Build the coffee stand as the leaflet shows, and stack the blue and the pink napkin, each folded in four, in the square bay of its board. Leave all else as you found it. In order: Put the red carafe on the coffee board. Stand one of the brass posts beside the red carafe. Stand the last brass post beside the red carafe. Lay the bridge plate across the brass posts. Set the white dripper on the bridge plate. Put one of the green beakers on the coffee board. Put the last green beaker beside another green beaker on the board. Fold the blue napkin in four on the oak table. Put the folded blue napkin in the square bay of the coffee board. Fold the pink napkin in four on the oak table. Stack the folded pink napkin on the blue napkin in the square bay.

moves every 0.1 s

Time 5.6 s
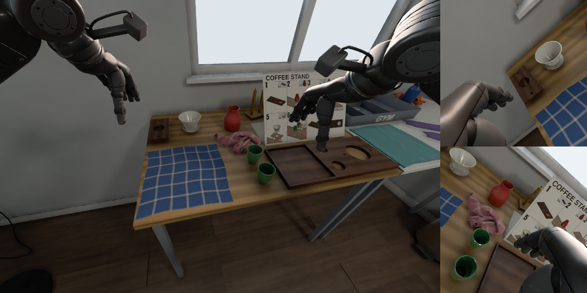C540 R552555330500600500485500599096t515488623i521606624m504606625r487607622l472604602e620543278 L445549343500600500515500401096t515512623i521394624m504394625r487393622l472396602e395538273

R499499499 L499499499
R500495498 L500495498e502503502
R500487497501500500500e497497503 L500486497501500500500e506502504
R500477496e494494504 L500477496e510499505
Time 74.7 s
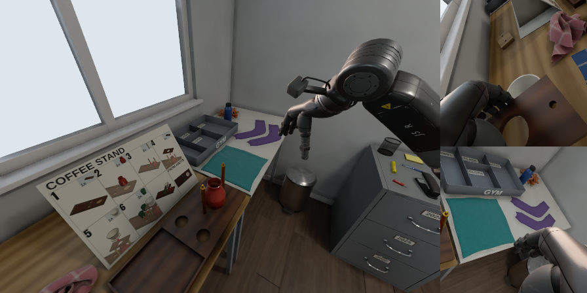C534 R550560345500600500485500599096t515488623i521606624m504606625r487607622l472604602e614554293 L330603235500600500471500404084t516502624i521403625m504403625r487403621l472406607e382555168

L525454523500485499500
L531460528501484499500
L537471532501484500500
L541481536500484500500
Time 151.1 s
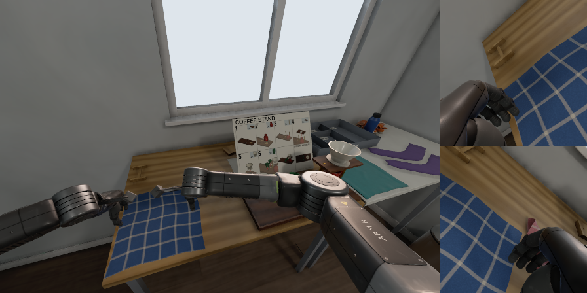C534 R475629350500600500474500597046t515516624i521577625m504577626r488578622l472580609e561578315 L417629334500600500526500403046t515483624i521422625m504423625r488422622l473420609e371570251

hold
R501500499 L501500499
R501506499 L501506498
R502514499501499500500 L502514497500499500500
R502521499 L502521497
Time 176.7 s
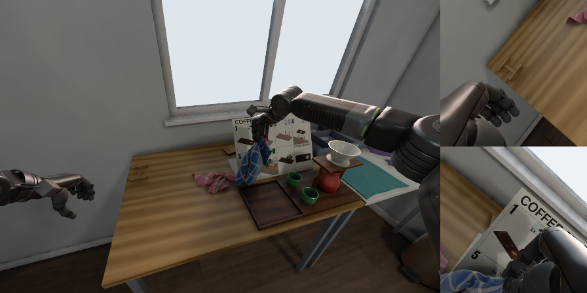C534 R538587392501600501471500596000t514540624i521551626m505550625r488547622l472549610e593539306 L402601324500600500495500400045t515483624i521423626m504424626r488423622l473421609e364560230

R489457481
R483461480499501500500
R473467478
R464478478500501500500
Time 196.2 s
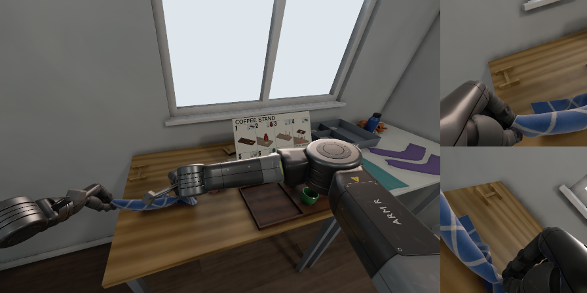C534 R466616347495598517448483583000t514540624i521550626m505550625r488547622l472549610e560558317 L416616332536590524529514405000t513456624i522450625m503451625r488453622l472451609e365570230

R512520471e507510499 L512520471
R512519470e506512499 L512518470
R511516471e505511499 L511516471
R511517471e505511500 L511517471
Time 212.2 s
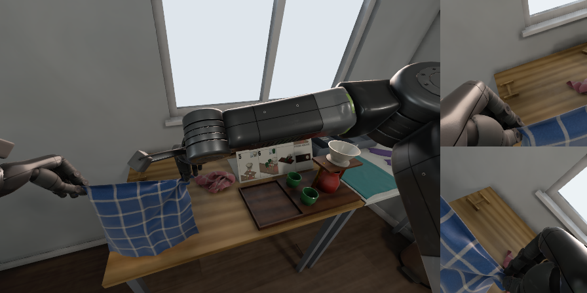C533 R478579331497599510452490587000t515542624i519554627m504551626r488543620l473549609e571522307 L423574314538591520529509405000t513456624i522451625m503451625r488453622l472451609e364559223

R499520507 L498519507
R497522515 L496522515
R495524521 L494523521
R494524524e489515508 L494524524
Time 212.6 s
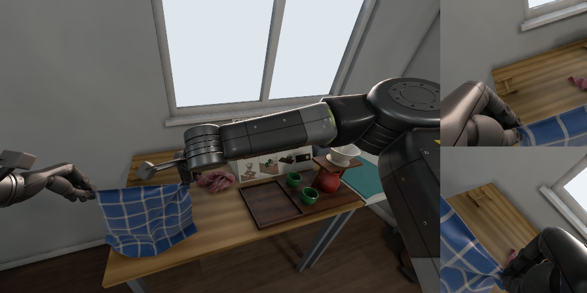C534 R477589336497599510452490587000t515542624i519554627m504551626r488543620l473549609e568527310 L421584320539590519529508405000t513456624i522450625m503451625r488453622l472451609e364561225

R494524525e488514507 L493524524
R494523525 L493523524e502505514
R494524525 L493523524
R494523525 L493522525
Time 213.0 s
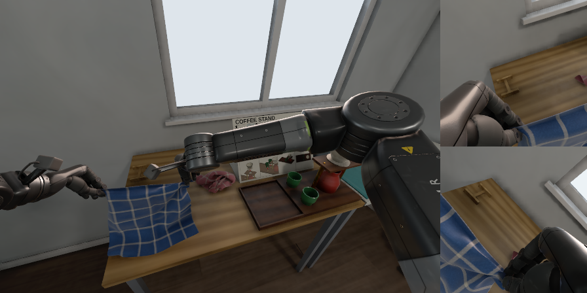C534 R474599346497599510451490587000t515542624i519554627m504551626r488543620l473549609e564533313 L418594329539590519529508404000t513456624i522450625m503451625r488453622l472451609e365564230

R494524525 L494524524
R494523525 L493523525
R494524525 L493523524
R494524525 L493523524
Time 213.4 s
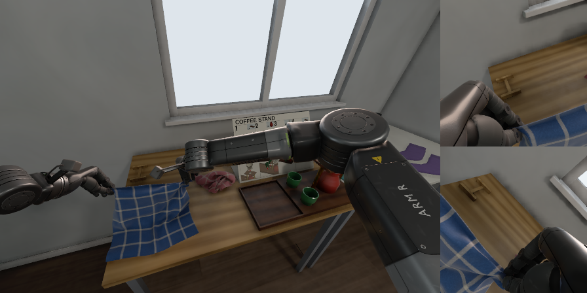C534 R471609356497600509452491587000t515542624i519554627m504551626r488543620l473549609e560541315 L415604339539590519529507404000t513456624i522450625m503451625r488453622l472451609e366568237

R494523524 L494522524
R495519521e486513502 L494518520
R496514515e488509501 L496513515
R499506508 L498506507
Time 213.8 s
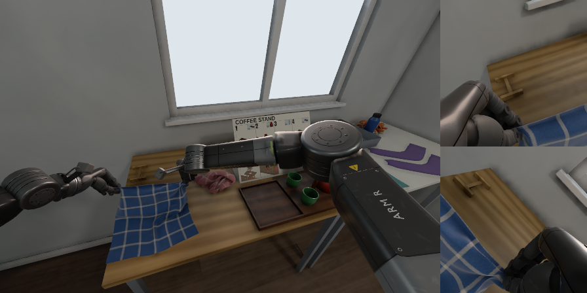C534 R468617365497600509451490587000t515542624i519554627m504551626r488543620l473549609e554548316 L412612348539590519529507404000t513456624i522450625m503451625r488453622l472451609e369572243

hold
hold
L501498499
R501499500
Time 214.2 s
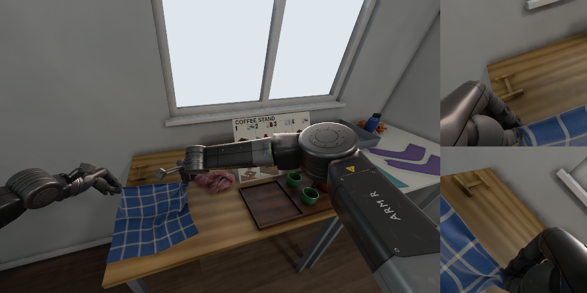C534 R468618365497599510451490587000t515542624i519554627m504551626r488543620l473549609e554548317 L412613349538590519529508405000t513456624i522450625m503451625r488453622l472451609e369572243

hold
hold
hold
R501500504 L500500504
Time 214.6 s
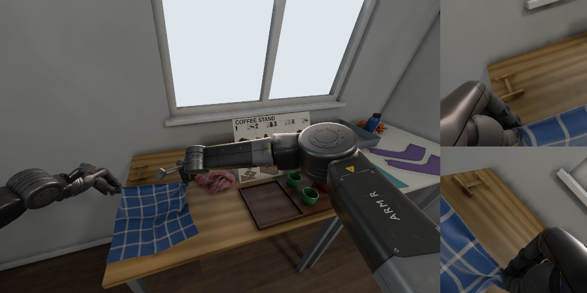C534 R468618366497599510451490587000t515542624i519554627m504551626r488543620l473549609e554548316 L412613349538590519529508405000t513456624i522450625m503451625r488453622l472451609e369572243

R500502509 L499502509
R499504515 L499505515
R498505518 L498507519
R498506520 L498508520
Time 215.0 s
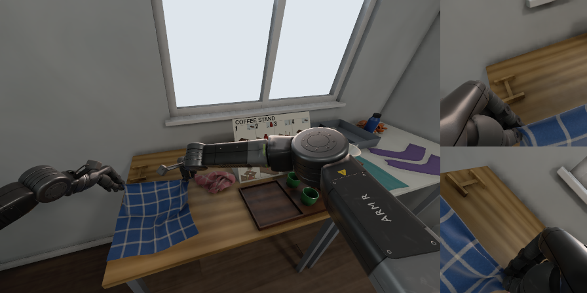C534 R467620372497599510451490587000t515542624i519554627m504551626r488543620l473549609e551551317 L411616355539590519529508405000t513456624i522450625m503451625r488453622l472451609e371574248

R498506520 L498507520
R498506520 L498507520
R498505520 L498507520
R498505520 L498507520
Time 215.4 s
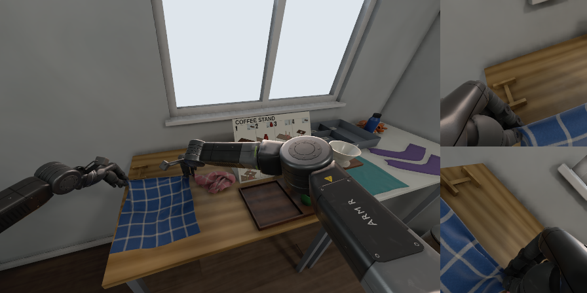C534 R465623381497600510451490587000t515542624i519554627m504551626r488543620l473549609e546556316 L410620364539590519529507404000t513456624i522450625m503451625r488453622l472451609e374577255

R498505520 L499507520e510502518
R499504517 L499506517
R499503512 L499504512
R500500506 L500501506
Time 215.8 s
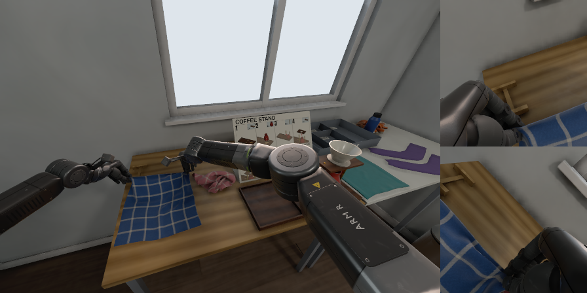C534 R465625386497600510451490587000t515542624i519555627m504551626r488543620l473549609e541560315 L409622370539590519529507404000t513456624i522450625m503451625r488453622l472451609e378577260

hold
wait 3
R501499499
hold
hold
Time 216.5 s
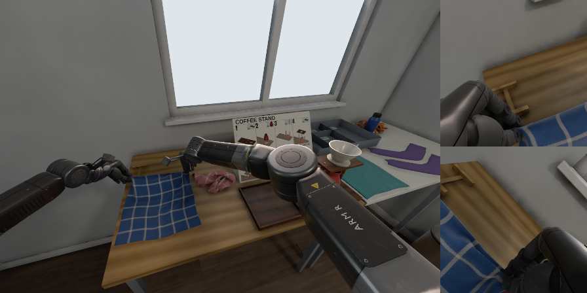C534 R464625387497599510452490587000t515542624i519555627m504551626r488543620l473549609e540561315 L409622370539590519529508405000t513456624i522450625m503451625r488453622l472451609e378577261

R502498493500501500500e501493500 L502496493501500501500
R503496486501501500500 L503493485501500502500
R504492478502502501500 L504490476502499503500
R505492472502502501500 L506489470502499504500
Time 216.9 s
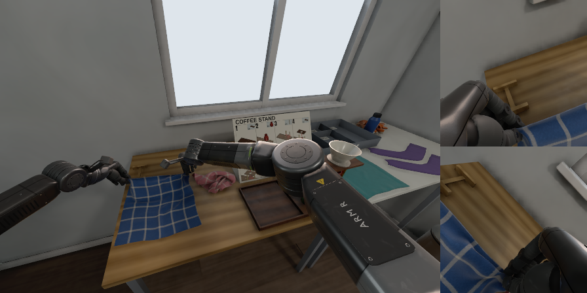C534 R465624383497599511453489587000t515542624i519555627m504551626r488543620l473549609e544557316 L410621365536591520529510405000t513456624i522450625m503451625r488453622l472451609e376577256

R506493469503502501500 L508491467503500504500
R506495469503501501500 L509494465503500503500
R507499469503501501500 L509499465504500502500
R508502469504501501500e515495500 L510502465504500502500
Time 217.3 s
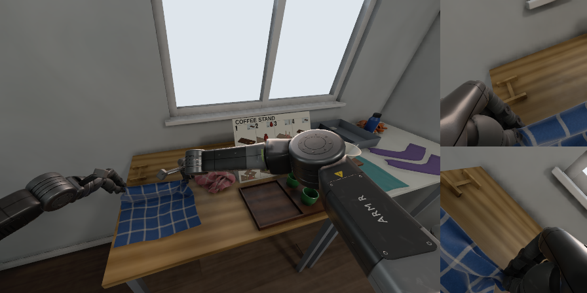C534 R467622373496599515455485588000t515542624i519554627m504551626r488543620l473549609e551552317 L412618354532592524529515406000t513455624i522450625m503451625r488453622l472451609e370575246

R510505467504500502500e516497500 L511506465505500502500
R510507468505500502500 L511509465505500502500
R510510471505500501500 L510513468505501502500
R509513473505500501500 L510515472505501502500
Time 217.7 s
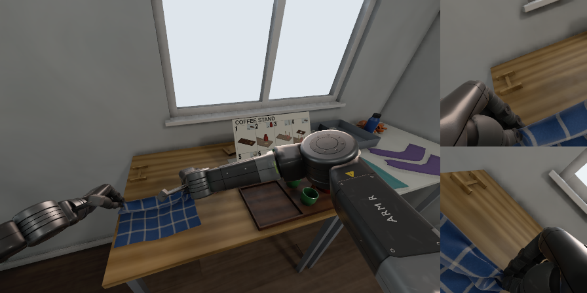C533 R470625359493597523456477587000t515542624i519554627m504551626r488543620l473549609e558553317 L416623340529590532529523407000t513456624i522450625m503451625r488453622l472451609e367576235

R508514477504500501500 L508517476505500501500
R507516479504500501500e504513501 L507518477504500501500
R506515480505500501500e502513500 L507518479504500501500
R506515480504500502500e502514500 L507518480504500501500
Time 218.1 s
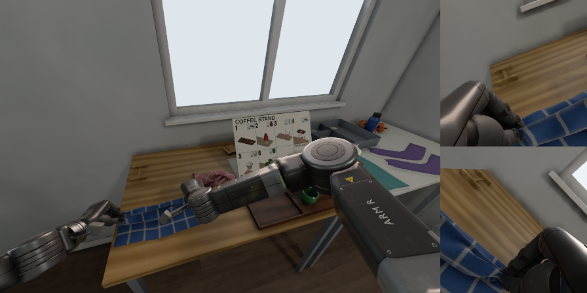C534 R473631350492595529456471585000t515542624i519554627m504551626r488543620l473549609e560558317 L419630330528589537528530409000t513456624i522450625m503451625r488453622l472451609e367578228

R506512484503500502500 L506514483504500501500
R505512488503500501500 L505512486
R503505494502500500500 L503504492
L502501497
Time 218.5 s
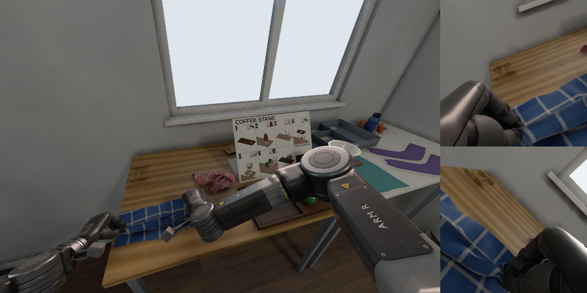C534 R474636346490594533456466583000t515542624i519554627m504551626r488543620l473549609e561563317 L421635325527587540528533410000t513456624i522451625m503451625r488453622l472451609e367579225

R501499499
hold
hold
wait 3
R501500496 L501500496501500501500
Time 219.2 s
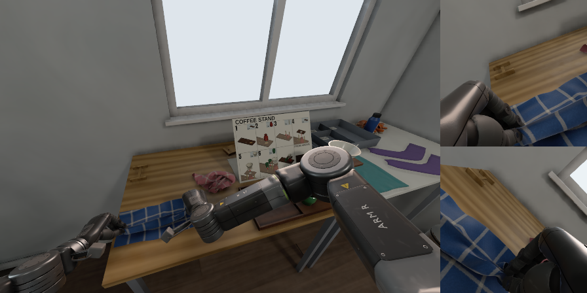C534 R474636346491594533456467584000t515542624i519554627m504551626r488543620l473549609e561563317 L421635325527588540528533410000t513456624i522451625m503451625r488453622l472451609e367579225

R502501493 L502502494
R504502489501500501500 L503504490
R505503487 L504505489501500500500
R505503488 L504505489
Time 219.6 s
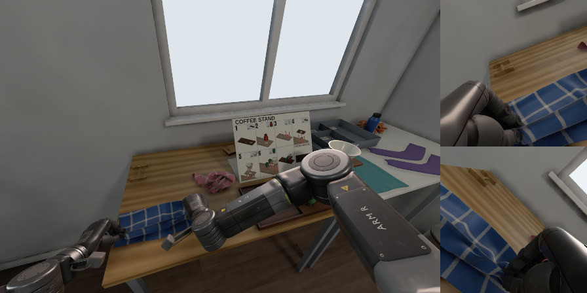C534 R475637342490594533456466583000t515542624i519554627m504551626r488543620l473549609e561564317 L422637322526587541528534410000t513456624i522451625m503451625r488453622l472451609e367580223

R503502491501500500500 L503503492501500500500
R502501495
hold
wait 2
Rt503527487r500501500 Lt506474487i497517492m502508496
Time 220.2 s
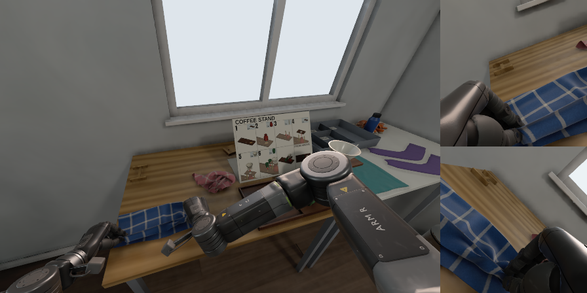C534 R476638340490594534456465583000t515542624i519554627m504551626r488543620l473549609e562566317 L422638320526587542528535410000t513456624i522451625m503451625r488453622l472451609e367580222

Rt502515493i501490496m500500498r499509502l498506501 Lt504486493i499507497m501499498r499493501l498493501
Rt500492500i502508500m500509499r498523504l497517502 L501498499t503509499i499488501m500488500r499482501l498484502
Rt499476500i501517499m500523501r499531503l498526500 Lt502523501i500477501m500476500r500476500l500473500
Rt499472501i500520499m501520500r500520500l501520499 Lt502529502i499476500m500478501r500476500
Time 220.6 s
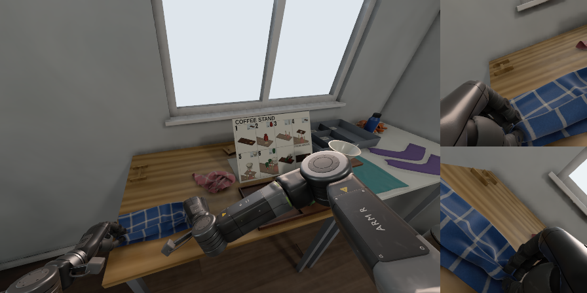C534 R476638340490594534456465583012t515535624i521561626m504561625r486565624l470565611e562566317 L422638320526587542528535410009t515463623i522440626m504439625r487437623l470435611e367580222

Rt500480501i500515499r501508498l502511499 Lt500523501i499485499m501487500r501487499
Rt500493500i500508499m500507499r501506498l502507499 Lt500510500i499492499m500493500r500493499l501494499
hold
R501499499r500504500
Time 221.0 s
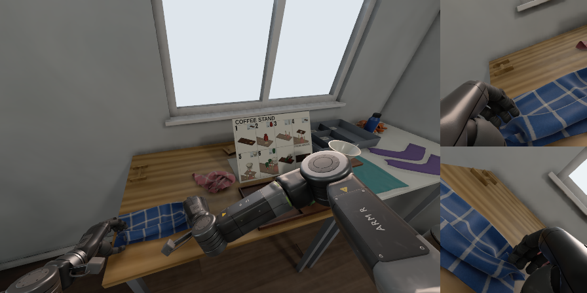C534 R476638340490593534456465583045t515516624i521577625m504576625r488577621l472579609e562566317 L422637320526587542528535410046t515484624i521423625m504424626r487422622l472421609e366580222

Re497497500
hold
hold
R501499499
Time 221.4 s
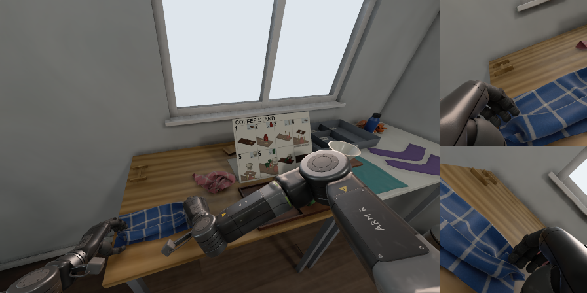C533 R476638340490593534456465583046t515516624i521577625m504577625r487578622l472580609e561565317 L422638320526587542528535410047t515484625i521423625m504423626r487422622l472420609e367580222

R501498499 L501498499
R501498498
R503497494 L502497494
R505495488 L504495489
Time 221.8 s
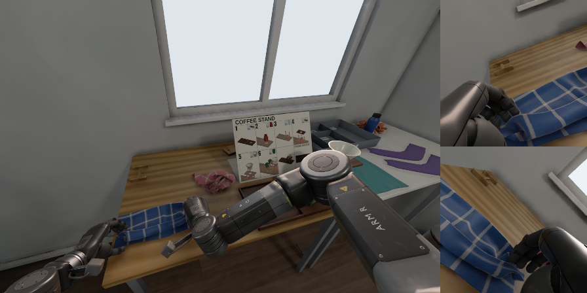C534 R476637339490594534456465583046t515516624i521577625m504577625r487578622l472580609e561565317 L422637319526587542528535410047t515484625i521423625m504423626r487422622l472420609e366579222

R506490482500496499500 L506491482499501501500
R504485479499491498500 L505485481498502503500
R500479486498486497500e510474500 L499474488495504505500
R495477495497482496500e509467499 L492463500492506507500
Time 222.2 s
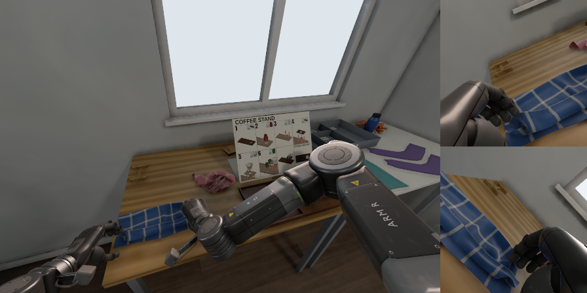C534 R477631333488594531444468577046t515516624i521577625m504577625r487578622l472580609e565560317 L422630314523590537523532408047t515484625i521423625m504423626r487422622l472420609e365573219

R492478502496481495500 L485459510489507509500
R491482503496481495500 L480460516487508510500
R489486504497481496500 L475463519487509510500
R488490504497480496500 L472464521487509510500
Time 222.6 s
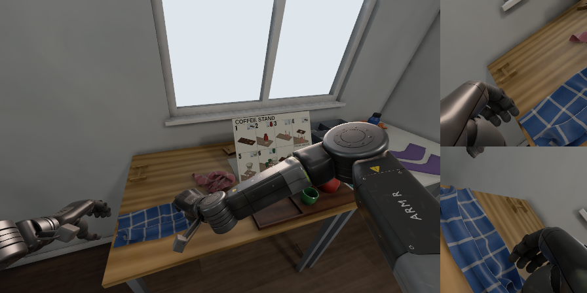C534 R472624333488596523424476560046t515516624i521577625m504577625r487578622l472580609e567548316 L413615319514597519509518402047t515484625i521423625m504423626r487422622l472420609e364567220

R486494505497480496500e486473497 L471465522487509510500e501498523
R484497505496481495500e477470496 L472466521488509510500
R482500505496481495500 L476472517490508509500
R481502505497481496500 L482479512492506507500
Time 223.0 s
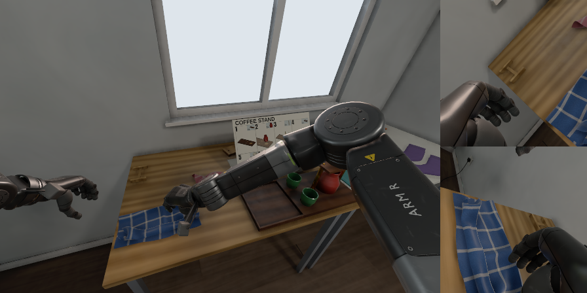C533 R466625335489598516410484541046t515516624i521577625m504577625r487578622l472580609e559537315 L402605326504600504497504400047t515484625i521423625m504423626r487422622l472420609e365567230

R481503505497480496500 L491488506495503504500
R482502505497481497500 L497494502
R483500505498483497500e446479482 L500498499
R485501503498485497500e463497490
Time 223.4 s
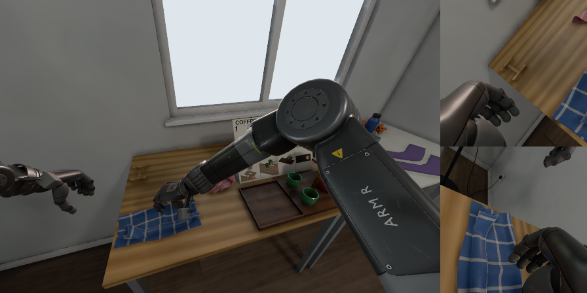C533 R459626337491599510402489516046t515516624i521577625m504577625r487578622l472580609e539527309 L400601328500600499495499400047t515484625i521423625m504423626r487422622l472420609e366567234

R487502503497486496500e475509497
R486503505497485496500e480517501
R484504505497482496500e479522501
R481504504497481496500e478529503
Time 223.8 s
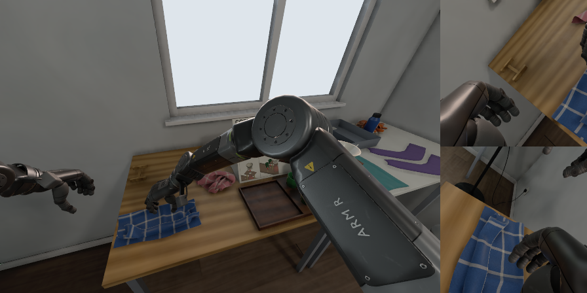C534 R452627339496600504400496491046t515516624i521577625m504577625r487578622l472580609e530532308 L400601328500600499495499400047t515484625i521423625m504423626r487422622l472420609e366567234

R481503504497482496500e479535503 L501499499
R485502503498485496500e483534503
R489501503498488497500e486529500
R495501501499494499500
